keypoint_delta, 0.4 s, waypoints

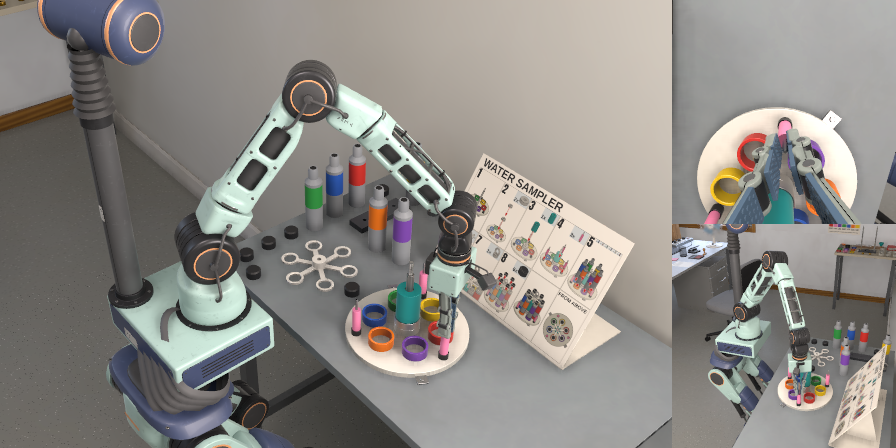R 223 1163 1229, 1 100 1, -49 1 -87, 10. Base. Camera 1264, 0 59 81, 100 0 0

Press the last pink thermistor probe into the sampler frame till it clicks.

R500490499503499506496500493 B500500501
